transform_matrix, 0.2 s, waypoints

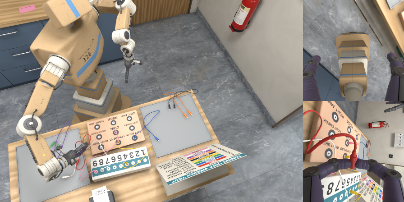R 265 -530 152, 38 82 -44, 33 32 89, 5, tips 0 -12 129, 0 10 129. L 347 -18 188, 0 0 -100, 0 -100 0, 126, tips 0 75 146, 0 -74 147. Base. Camera 656 -784 1310, -10 47 -88, 96 26 3
right matrix: -0.867 0.325 0.377 0.265 0.477 0.325 0.817 -0.530 0.143 0.888 -0.437 0.152; gripper: 0.005; thumb: 0.000 -0.012 0.129; index: 0.000 0.010 0.129
left matrix: 1.000 0.000 -0.001 0.347 0.000 -1.000 0.000 -0.018 -0.001 0.000 -1.000 0.188; gripper: 0.126; thumb: 0.000 0.075 0.146; index: 0.000 -0.074 0.147
base: 0.000 0.000 0.000

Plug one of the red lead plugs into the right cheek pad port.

right matrix: -0.775 0.482 0.408 0.269 0.543 0.178 0.821 -0.511 0.323 0.858 -0.400 0.151; gripper: 0.000; thumb: 0.000 -0.001 0.122; index: 0.000 -0.009 0.117
left matrix: 1.000 0.000 -0.001 0.347 0.000 -1.000 0.001 -0.018 -0.001 -0.001 -1.000 0.187
